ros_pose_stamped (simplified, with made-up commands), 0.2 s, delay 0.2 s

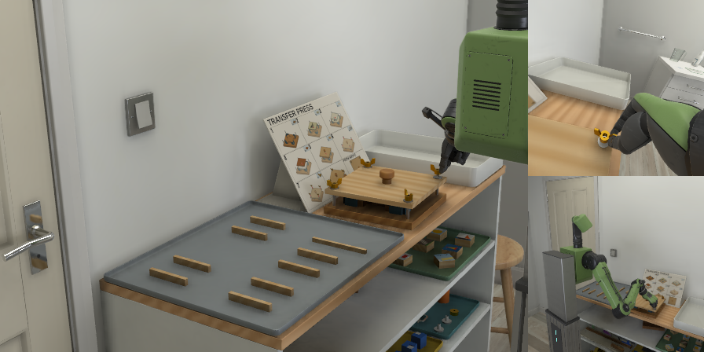R 424 -401 103, 36 3 -93, 5 -100 -1, 0, tips 15 38 124, 17 54 126, 7 44 66, -10 41 59. Base. Camera -665 1392 766, 67 -67 -31, -72 -70 -2
pose: {position: {x: 0.4237, y: -0.4005, z: 0.1033}, orientation: {x: -0.982, y: -0.025, z: -0.186, w: 0.010}}
gripper: {position: 0.0000}
thumb: {thumb_x: 0.0151, thumb_y: 0.0384, thumb_z: 0.1242}
index: {index_x: 0.0167, index_y: 0.0538, index_z: 0.1256}
middle: {middle_x: 0.0067, middle_y: 0.0437, middle_z: 0.0664}
ring: {ring_x: -0.0099, ring_y: 0.0414, ring_z: 0.0586}
base: {forward: 0.0000, left: 0.0000, turn_left: 0.000}

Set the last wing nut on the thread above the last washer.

pose: {position: {x: 0.4236, y: -0.4005, z: 0.1016}, orientation: {x: -0.982, y: -0.029, z: -0.185, w: 0.011}}
gripper: {position: 0.0003}
thumb: {thumb_x: 0.0157, thumb_y: 0.0426, thumb_z: 0.1231}
index: {index_x: 0.0175, index_y: 0.0480, index_z: 0.1237}
middle: {middle_x: 0.0066, middle_y: 0.0437, middle_z: 0.0663}
ring: {ring_x: -0.0099, ring_y: 0.0415, ring_z: 0.0585}
